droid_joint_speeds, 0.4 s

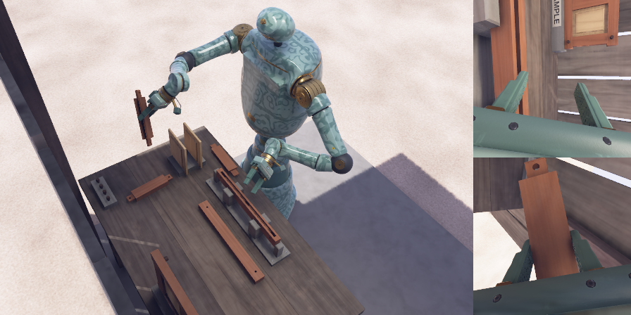R joints 84 9 -63 78 66 -116 -26, 653 -73 1216, 73 -17 -67, 65 50 58, 50. L joints 2 59 -46 137 -5 -100 11, 389 331 1006, 87 36 -34, 43 -23 87, 66. Torso joints 417. Base. Camera 1079 1136 2388, -40 -53 -75, -83 56 4

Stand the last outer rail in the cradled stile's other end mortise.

[0.00, 0.00, 0.00, 0.00, 0.00, 0.00, 0.00, 0.64, 0.49, 0.19, 0.11, -0.04, 1.04, 0.25, -0.84, 0.40, 0.000, 0.000, 0.000, 0.000]
